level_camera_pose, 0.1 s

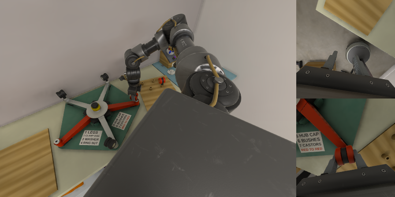R -94 610 499, -6 100 1, 20 0 98, 45. L -462 505 -144, 0 100 0, 64 0 77, 51. Base. Head -57 52. Camera 709, 0 79 62, 100 0 0
R476652375494600501520500598045 L385626214500600500564500577051 B500500500 E500500

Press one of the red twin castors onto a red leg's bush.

R476657375494600501520500598033 L384626215500600500564500577051
